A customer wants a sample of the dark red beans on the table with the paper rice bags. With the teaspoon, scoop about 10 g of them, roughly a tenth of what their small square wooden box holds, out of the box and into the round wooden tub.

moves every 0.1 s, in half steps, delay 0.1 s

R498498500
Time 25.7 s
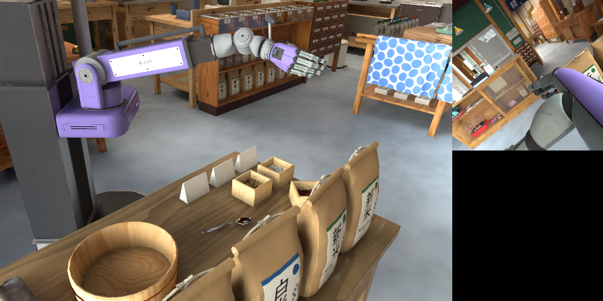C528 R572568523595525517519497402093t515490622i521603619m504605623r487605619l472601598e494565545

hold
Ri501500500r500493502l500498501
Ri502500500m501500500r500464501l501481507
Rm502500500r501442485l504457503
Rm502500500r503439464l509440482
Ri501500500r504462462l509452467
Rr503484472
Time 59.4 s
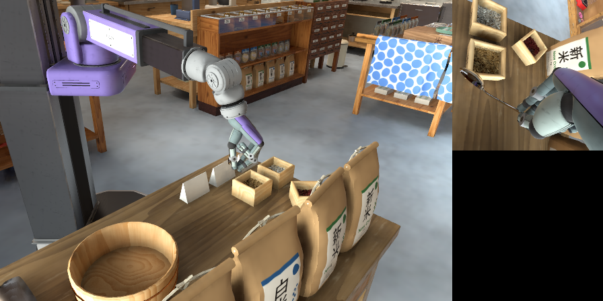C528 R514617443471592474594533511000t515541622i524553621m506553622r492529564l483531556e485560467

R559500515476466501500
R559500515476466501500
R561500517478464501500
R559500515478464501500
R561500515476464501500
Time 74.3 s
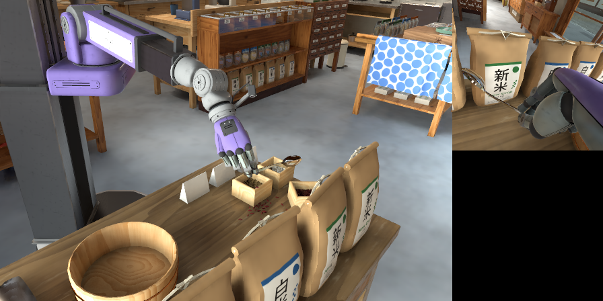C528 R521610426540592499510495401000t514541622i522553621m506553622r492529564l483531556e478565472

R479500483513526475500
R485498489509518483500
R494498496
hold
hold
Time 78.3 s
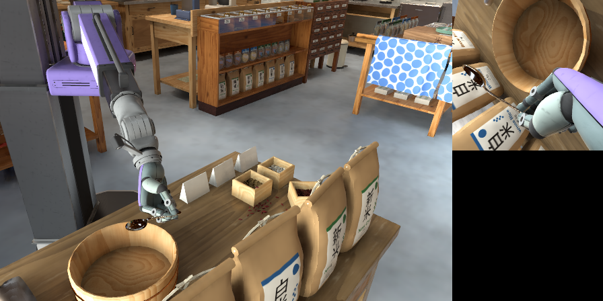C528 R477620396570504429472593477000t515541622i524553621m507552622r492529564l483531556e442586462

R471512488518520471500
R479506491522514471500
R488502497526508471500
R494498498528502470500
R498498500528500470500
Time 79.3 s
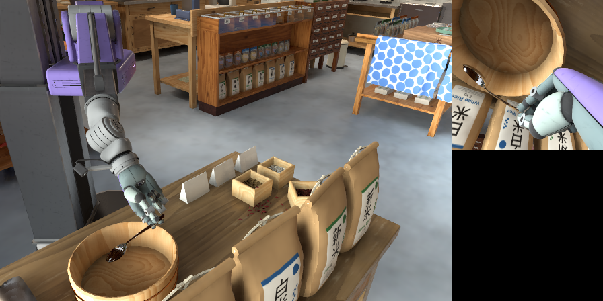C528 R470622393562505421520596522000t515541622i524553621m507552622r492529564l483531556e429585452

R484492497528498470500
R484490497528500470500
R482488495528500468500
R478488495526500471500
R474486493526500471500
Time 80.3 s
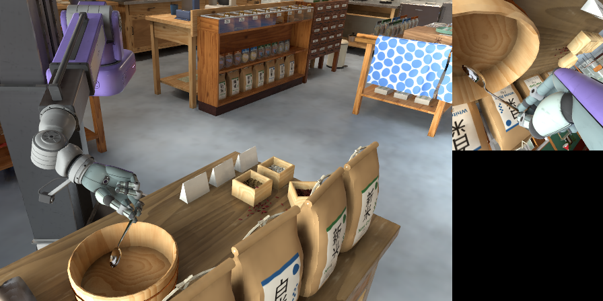C528 R460617390565509425559556558000t515541622i524553621m507553622r492529564l483531556e409587437

R470490494526500471500t503518492m498491495
R469492492528500468500
R469494492528500468500
R469496492528500468500m501493496
R469496492526500471500
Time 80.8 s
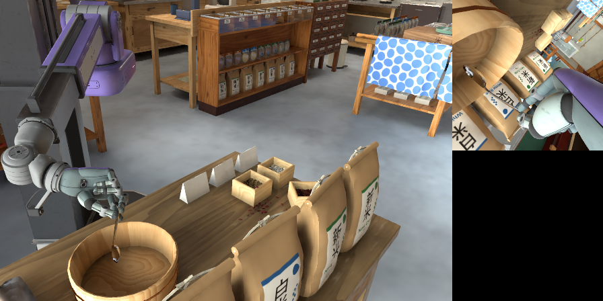C528 R451615388568510427570521568000t515541622i524553621m504552622r492529564l483531556e398592431

R473496491523500475500
R478498495519500479500t502518492m499491496
R484498497515500483500
R490498499509500489500
hold
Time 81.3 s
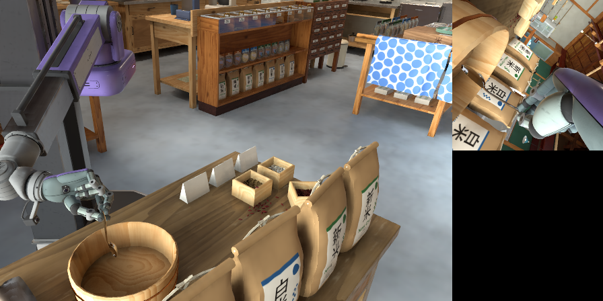C528 R446615387570509429572495570000t515541622i524553621m506553622r492529564l483531556e391599426

R500498502500500498500
hold
hold
R500498500
hold
hold
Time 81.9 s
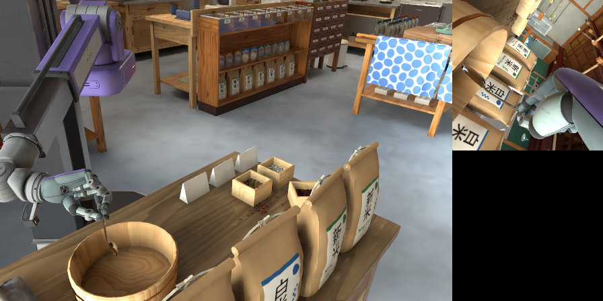C528 R445614386570509429571494570000t515541622i524553621m506553622r492529564l483531556e391600426

hold
R504490506498500504500
R509480510494500508500
R517460519487500515500
R523448525479500519500
R531452526471496522500
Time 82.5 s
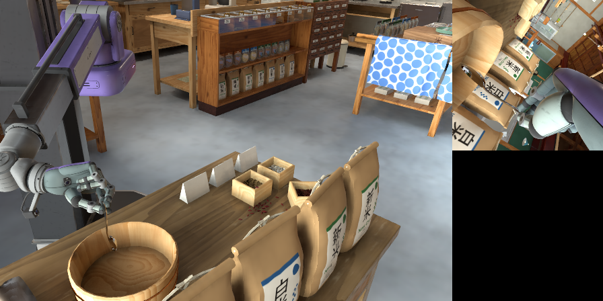C528 R447610388569509428572503570000t515541622i524553621m506553622r492529564l483531556e392595428

R535468522469492522500
R539488516465488518500
R543500514465484516500
R543506512465484514500t501518492
R543506512465484516500
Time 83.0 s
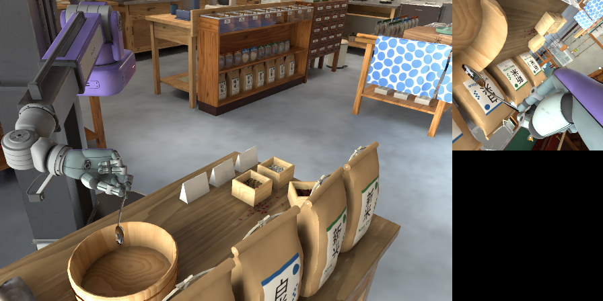C528 R456605393574501433563533570000t515541622i524553621m506553622r492529564l483531556e400585432

R543508512465484516500
R543508512465484514500
R543508512465484514500
R543506512465484514500
R543506510465484516500
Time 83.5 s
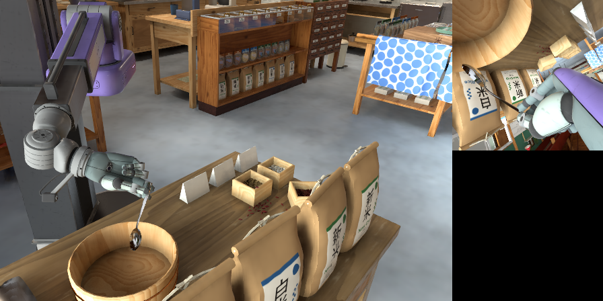C528 R467607396583492445548561563000t515541622i524553621m506553622r492529564l483531556e409585432

R543506510465484514500
R543506512465482514500
R543506514467482514500
R541504514467482514500
R539504516467482512500
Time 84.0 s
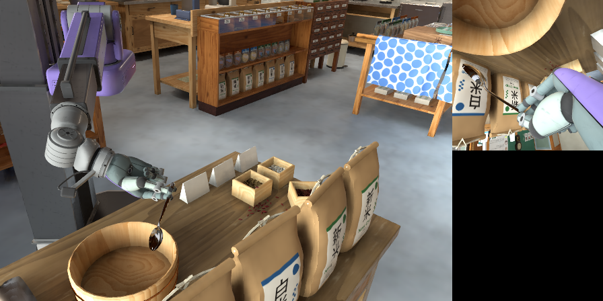C528 R478608399591488460531582548000t515541622i524553621m506553622r492529564l483531556e418584432

R537504516467480512500
R537504518466478510500
R537502520466476510500
R537502522466476510500
R537502522466478510500
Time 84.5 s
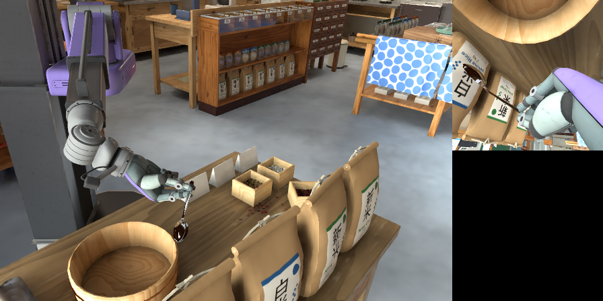C528 R486609403597488479518594529000t515541622i524553621m506553622r492529564l483531556e426582433

R535502520466478510500
R537500522466478510500
R537500520468476510500
R537500522466476510500
R537500520466476510500
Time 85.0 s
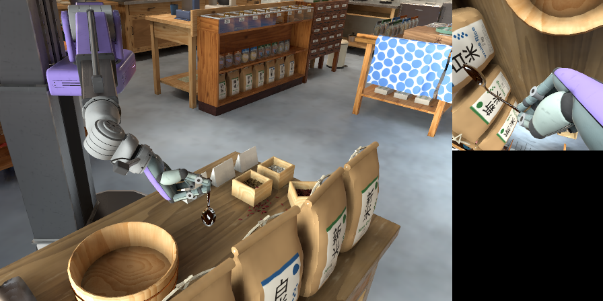C528 R496610409600494503506600502000t515541622i524553621m506552622r492529564l483531556e435581434

R535498522466478508500
R537498522468478508500
R535500522468476510500t500517492i498493497
R533500522468476510500
R531498520468474508500
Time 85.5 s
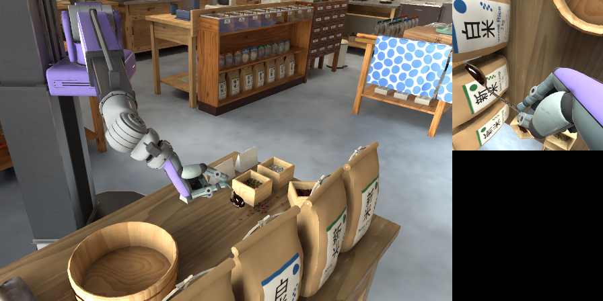C528 R505611415597506523501597475000t515541622i524554621m506552622r492529564l483531556e444578436

R529496522468474508500
R529496522470472508500
R527496523470472506500
R527494523470472506500
R527496523470472506500
